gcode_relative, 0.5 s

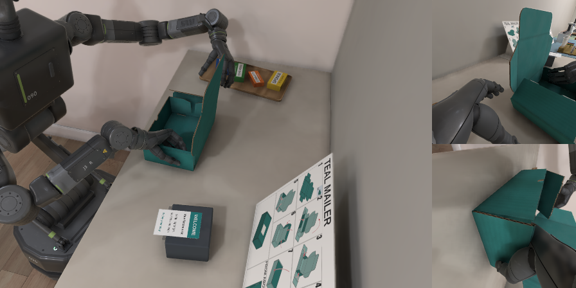R 559 57 833, 78 8 -62, -19 97 -11, 5, tips 15 32 123, 21 52 124, 4 51 125, -13 50 121, -28 51 109. L 507 390 918, -11 -63 -77, -94 31 -12, 96, tips 15 12 123, 21 -105 124, 5 -106 125, -12 -107 121, -28 -104 102. Base. Camera 978 -587 1674, -29 64 -71, 89 45 4

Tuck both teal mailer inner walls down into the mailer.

T1 G91 G1 X0.0 Y0.0 Z0.0 A0.0 B0.0 C0.0 S0.0
T2 G91 G1 X-4.2 Y0.0 Z1.7 A3.7 B-6.9 C-2.9 S74.6
T2 M100 (thumb) -0.3 -15.9 1.5
T2 M100 (index) 0.1 14.3 0.8
T2 M100 (middle) -0.1 15.4 -0.4
T2 M100 (ring) 0.1 15.7 -0.5
T2 M100 (little) 0.4 14.2 7.3
